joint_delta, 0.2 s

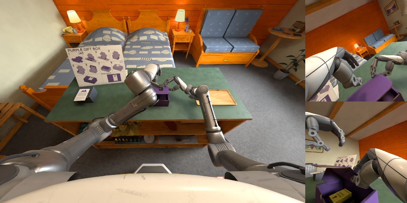R joints 18 16 -2 100 92 -52 -24, 649 -83 143, 10 90 -43, 69 25 68, 2, tips 15 31 133, 23 49 134, 8 49 135, -11 48 129. L joints 36 12 -44 125 -6 -87 48, 596 -29 248, 42 -22 -88, -86 21 -47, 40, tips 14 -23 134, 25 -79 135, 7 -79 135, -11 -79 131. Torso joints 795. Base. Head 0 52. Camera 130 -1 632, 61 0 -79, 0 -100 0

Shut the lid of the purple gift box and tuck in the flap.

R500500499499499499500498t490529489i498489495m498495497r500499499 L548496417455459448569501t500500500i500500500r500500500 B500500500
